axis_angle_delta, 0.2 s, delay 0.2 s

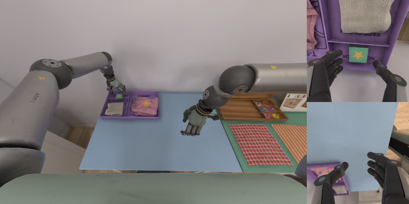R 358 -168 964, 0 18 -98, -100 2 0, 47, tips 0 -33 145, 23 32 147, 0 32 146, -23 32 147. L 704 287 848, 6 -2 -100, 2 100 -2, 76, tips 0 48 145, 23 -46 147, 0 -46 147, -23 -46 147. Base. Head 0 52. Camera 131 0 1452, 62 0 -79, 0 -100 0

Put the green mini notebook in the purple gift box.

right position: 0.0 0.0 0.0; gripper: 4.7; thumb: 0.0 0.0 0.0; index: 0.0 0.0 0.0; middle: 0.0 0.0 0.0; ring: 0.0 0.0 0.0
left position: -0.8 0.1 3.1; rotation: -0.40 0.91 0.04 0.1; gripper: 7.6; thumb: 0.0 0.0 0.0; index: 0.0 0.0 0.0; middle: 0.0 0.0 0.0; ring: 0.0 0.0 0.0
base: 0.0 0.0 0.0
